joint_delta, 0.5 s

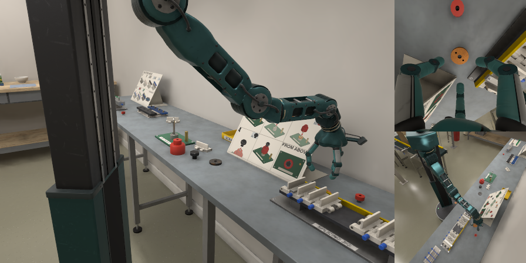R joints -26 40 49 8 -51 167, 595 261 98, 0 0 -100, -81 -59 1, 71, tips 0 -44 153, 38 22 153, -38 22 152. Torso joints 830. Base. Camera 207 -669 517, -6 95 -30, 100 6 0

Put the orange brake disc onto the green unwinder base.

R500499507499494501501i500500499m500500500 T461 B500500500
